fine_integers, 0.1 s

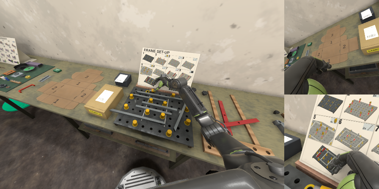R 641 -211 915, 25 54 -80, 96 -24 14, 56, tips 15 11 125, 24 83 126, 7 82 126, -10 40 66, -21 39 60. L 303 431 1179, 0 0 -100, -100 0 0, 96, tips 15 12 123, 21 -106 124, 4 -106 125, -13 -107 122, -28 -104 102. Base. Head -10 45. Camera 101 -13 1391, 70 -12 -71, -18 -98 0
64056,-21071,91513,-21337,-17361,-8163,5647,1495,1093,12452,2416,8278,12569,667,8202,12563,-971,3988,6588,-2131,3892,5983,30253,43150,117874,22217,-22205,-8,9600,1507,1199,12309,2111,-10566,12424,398,-10619,12530,-1254,-10691,12154,-2814,-10437,10222,0,0,0,-1762,7841

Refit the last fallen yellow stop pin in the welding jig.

64065,-21049,91268,-21416,-17292,-8180,5642,1501,1008,12451,2410,8260,12568,671,8196,12567,-974,3979,6584,-2130,3839,5905,30284,43146,117868,22228,-22213,13,9600,1503,1195,12310,2112,-10563,12425,398,-10616,12531,-1257,-10692,12153,-2817,-10435,10224,-2,-3,-1,-1751,7843
